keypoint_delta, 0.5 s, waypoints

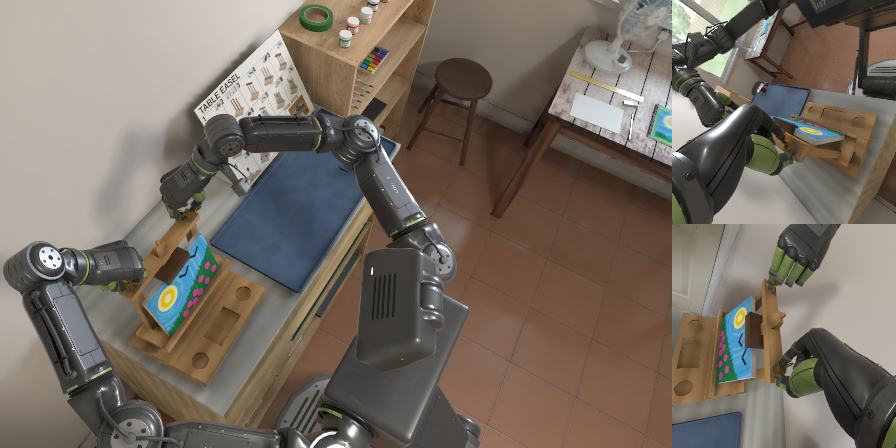R -231 930 602, -6 99 9, -84 0 -55, 2, tips 14 35 124, 16 60 125, 7 44 69, -10 40 61, -21 40 55. L -314 926 430, -10 98 17, -87 -1 -48, 3, tips 16 -33 124, 16 -58 125, 6 -44 71, -10 -40 63, -21 -39 57. Base. Camera 1276, 8 84 54, 100 -10 0

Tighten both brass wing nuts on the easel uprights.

R498500519501501438506500477t503510497i502489497m500500495r500501495l500501497 L499500501505500502497500497t500489497i502511496m500500494r500499494l500499496 B500500500
